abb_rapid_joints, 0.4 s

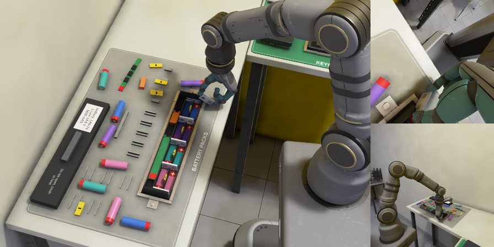R joints 34 12 0 118 2 57 145, 358 -192 28, 54 6 -84, -84 6 -53, 21, tips 13 16 105, 13 62 105, 6 36 62. Torso joints 429. Base. Camera 339 671 1049, 5 -60 -80, -99 -11 1
MoveAbsJ [34.3,12.2,-0.2,117.7,1.6,56.7,145.3], vmax, fine, tool0;
g_MoveTo 20.8;
Set_thumb [12.9,16.0,104.8];
Set_index [12.9,62.2,105.4];
Set_middle [5.6,36.5,62.1];
Set_torso [429.2];
Set_base [0.0,0.0,0.0];

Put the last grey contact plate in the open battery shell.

g_MoveTo 3.5;
Set_thumb [13.9,33.3,100.3];
Set_index [14.3,46.3,101.3];
Set_middle [5.6,36.5,59.1];
Set_base [-0.1,0.1,0.0];
